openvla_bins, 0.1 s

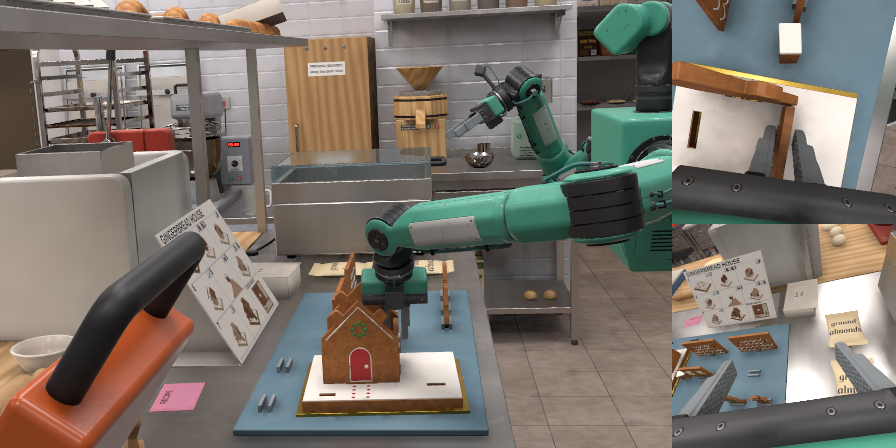R 294 -225 2145, -81 58 -1, -5 -5 100, 110. L 106 190 1540, 6 87 50, 100 -3 -7, 19. Base. Camera 582, -5 -98 -19

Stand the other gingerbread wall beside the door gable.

128 128 128 128 128 128 255 128 125 127 128 128 128 45 128 128 128
